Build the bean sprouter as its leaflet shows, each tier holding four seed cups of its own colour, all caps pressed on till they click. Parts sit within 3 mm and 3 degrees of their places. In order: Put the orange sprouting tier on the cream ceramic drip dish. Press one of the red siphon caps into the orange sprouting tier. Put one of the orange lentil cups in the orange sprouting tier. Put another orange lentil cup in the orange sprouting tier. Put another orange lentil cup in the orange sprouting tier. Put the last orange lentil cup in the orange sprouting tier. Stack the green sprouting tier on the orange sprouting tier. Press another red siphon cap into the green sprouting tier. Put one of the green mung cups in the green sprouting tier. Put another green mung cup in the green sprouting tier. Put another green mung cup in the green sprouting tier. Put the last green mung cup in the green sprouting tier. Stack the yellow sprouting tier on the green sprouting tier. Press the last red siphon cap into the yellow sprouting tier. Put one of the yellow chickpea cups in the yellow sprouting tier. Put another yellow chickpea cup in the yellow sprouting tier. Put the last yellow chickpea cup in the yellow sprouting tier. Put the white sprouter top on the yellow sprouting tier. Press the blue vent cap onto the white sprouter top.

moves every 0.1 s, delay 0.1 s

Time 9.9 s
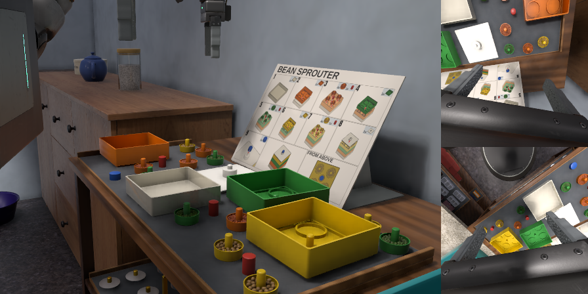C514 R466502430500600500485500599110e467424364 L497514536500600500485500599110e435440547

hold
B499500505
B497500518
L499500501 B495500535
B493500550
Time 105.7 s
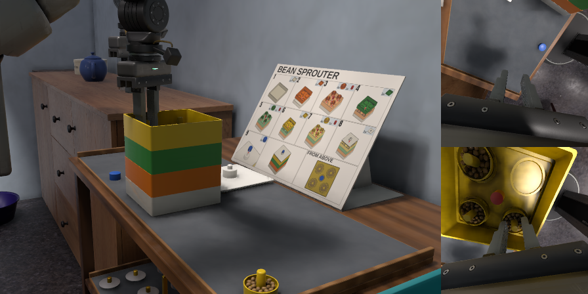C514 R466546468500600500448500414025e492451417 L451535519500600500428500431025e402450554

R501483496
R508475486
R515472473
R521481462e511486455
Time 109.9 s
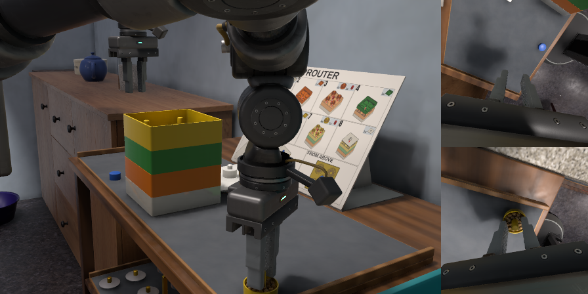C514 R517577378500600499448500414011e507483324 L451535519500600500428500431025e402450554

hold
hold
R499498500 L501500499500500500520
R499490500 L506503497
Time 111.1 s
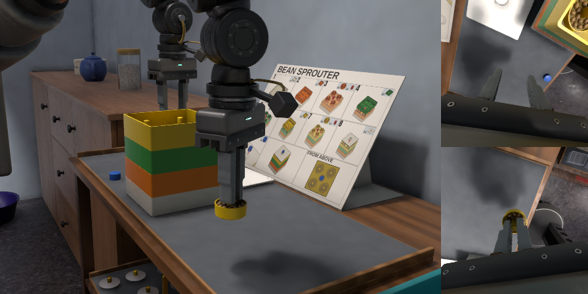C514 R504551402501600499448500414011e509463343 L482550507500600500428499431045e429459538

R476469544e496469541 L545523482
R476469544e493470540 L544524482
R476468544 L543526482
R476468544 L540529484
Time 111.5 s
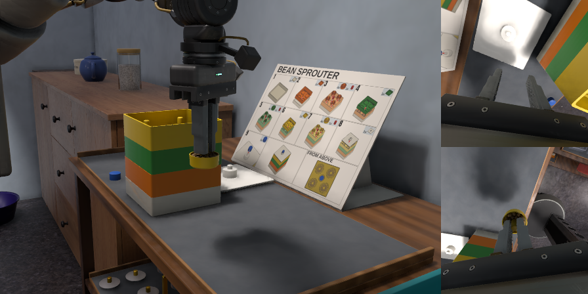C514 R495540417501600499448500414011e505451360 L498559501499600500428499431045e443469524

R476469544 L535530486
R476471544 L525525490
R475475545e483480540 L515518495
R473485548e484485545 L506510498
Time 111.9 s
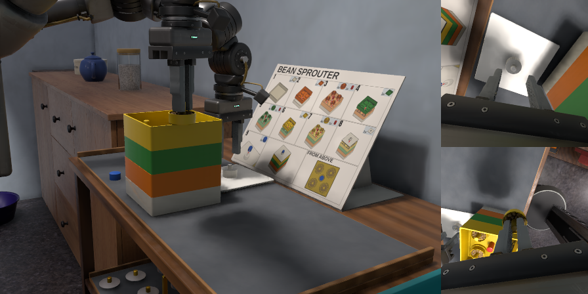C514 R483527438500600499448500414011e499441377 L509570496500600500428500431045e451479513

R474499547e488495548
R480520537e498509544
R488536523e507519534
R495537509e511521522
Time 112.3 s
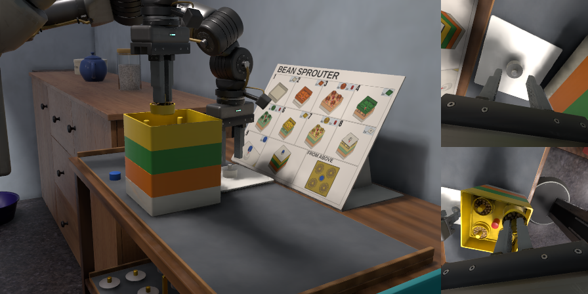C514 R476536452500600499448499414011e497443396 L509570497500600500428500431045e452480513

R499527502e510516511
R500514499501500500500e506509504
R499505499
hold
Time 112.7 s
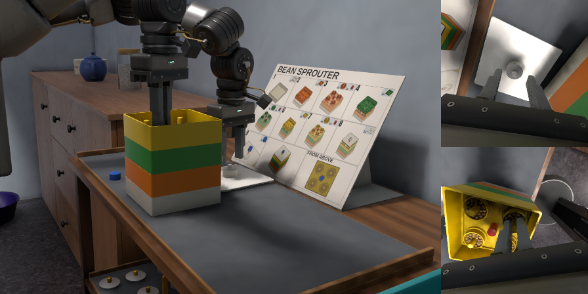C514 R476542452500600500448500414011e499448399 L509570496500600500428500431045e452479513

R500500500
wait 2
R500503500 L500508500
R500507500 L499516501
R500509500 L499520501
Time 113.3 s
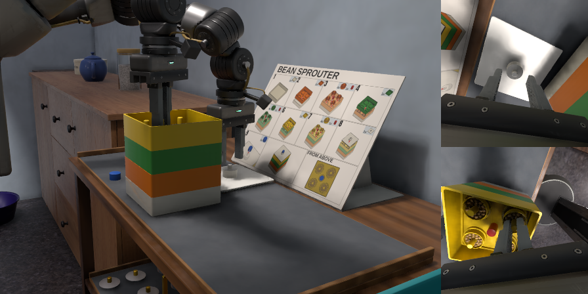C514 R476543452500600500448500414011e500449399 L509572496500600500428500431045e452482513

R500508500 L500519500
R500505500 L500513500
R500503500 L500508499
hold
